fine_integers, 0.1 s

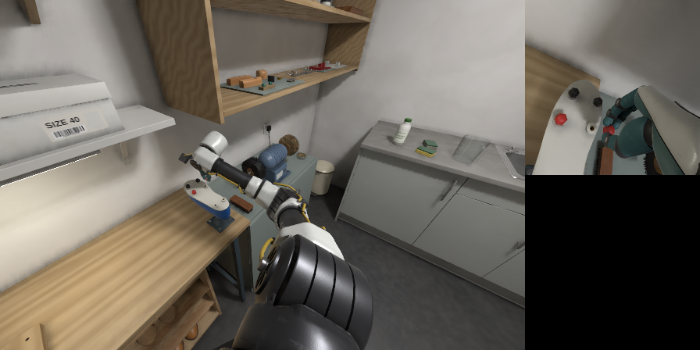R 487 -575 1055, 0 0 -100, 86 -50 1, 9, tips 15 35 124, 24 57 125, 6 61 125, -10 43 56, -22 42 51. Base. Camera 28 -87 1535, 31 -74 -60, -92 -39 0
48657,-57517,105505,27200,15612,20,926,1452,3482,12437,2356,5717,12459,606,6098,12486,-982,4339,5572,-2161,4166,5099,0,0,0

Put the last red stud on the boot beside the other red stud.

48678,-57551,105420,27170,15668,22,0,1447,4200,12233,2304,5419,12371,593,5591,12282,-995,4294,5571,-2105,4125,5140,4,8,-3
